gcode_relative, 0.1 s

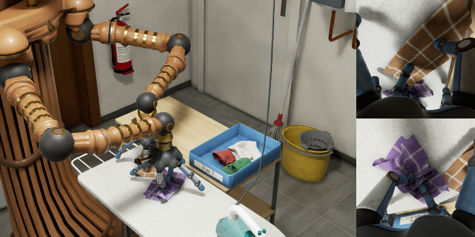R 653 -165 898, 0 1 -100, 0 100 1, 14, tips 0 -14 178, 146 0 157, 0 19 178, -146 0 157. L 532 -48 897, 0 -1 -100, -20 98 -1, 69, tips 0 70 179, 139 0 161, 0 -19 178, -138 0 162. Base. Camera 1269 -1575 2124, -32 80 -52, 93 36 -2

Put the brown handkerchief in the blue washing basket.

T1 G91 G1 X0.0 Y0.0 Z0.0 A0.0 B0.0 C0.0 S15.1
T2 G91 G1 X-0.2 Y0.8 Z-0.3 A0.0 B0.0 C0.0 S63.2
